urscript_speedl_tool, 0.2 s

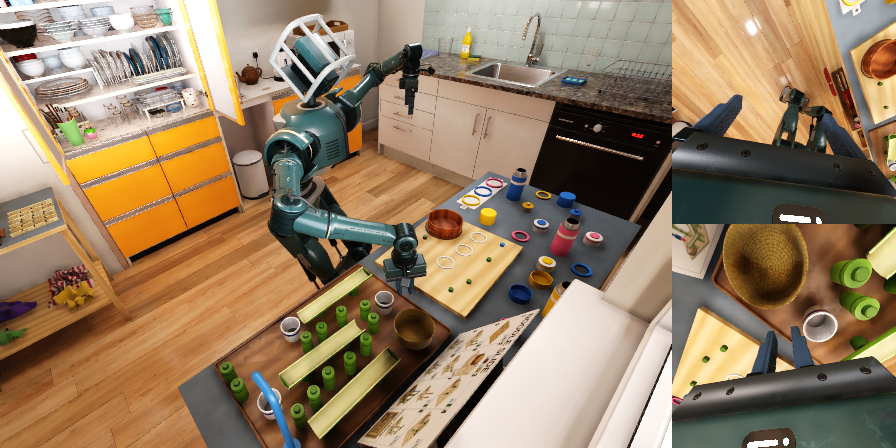R 155 780 661, 7 100 2, -99 7 -9, 21. L 277 508 1424, 0 100 -1, -5 -1 -100, 110. Base. Camera 896, -4 62 79, 100 6 0

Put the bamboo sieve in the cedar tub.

speedl(in_tool([0.198, 0.107, 0.005, 0.00, 0.00, 0.00]), a=5) # right
rq_move(207) # right
speedl(in_tool([0.000, 0.000, 0.000, 0.00, 0.00, 0.00]), a=5) # left
rq_move(0) # left
set_base([0.000, 0.000, 0.00])
